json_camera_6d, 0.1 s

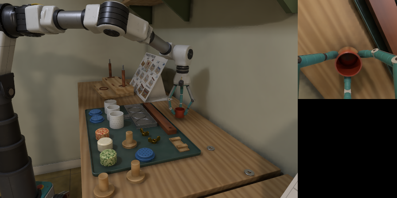R 159 65 1026, 0 95 32, -75 -22 63, 46, tips 0 -28 199, 27 17 199, -25 15 199. Base. Camera 426, 1 -95 -32
{"arm": {"position": [0.159, 0.065, 1.026], "rotation": [-0.662, 0.239, -0.710, -0.750, -0.216, 0.626], "gripper": 0.046, "thumb": [0.000, -0.028, 0.199], "index": [0.027, 0.017, 0.199], "middle": [-0.025, 0.015, 0.199]}, "base": [0.000, 0.000, 0.000]}

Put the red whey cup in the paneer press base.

{"arm": {"position": [0.120, 0.032, 1.043], "rotation": [-0.655, 0.243, -0.715, -0.755, -0.222, 0.616], "gripper": 0.031, "thumb": [0.000, -0.015, 0.195], "index": [0.009, 0.005, 0.194], "middle": [-0.008, 0.005, 0.194]}, "base": [0.000, 0.000, 0.000]}
